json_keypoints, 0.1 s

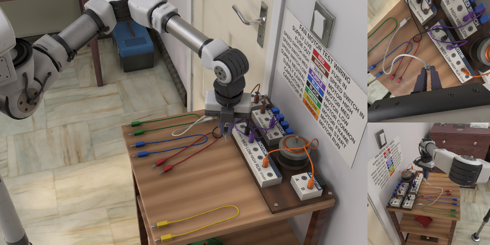R 685 -245 934, 7 8 -99, 76 -65 0, 10. Base. Camera 80 -944 1802, 41 61 -68, 83 -56 -1
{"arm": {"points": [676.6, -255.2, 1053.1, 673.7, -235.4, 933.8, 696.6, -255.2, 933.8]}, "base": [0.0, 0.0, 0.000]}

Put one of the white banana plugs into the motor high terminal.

{"arm": {"points": [662.7, -288.0, 1053.0, 684.9, -262.5, 937.5, 695.4, -280.0, 937.4]}}
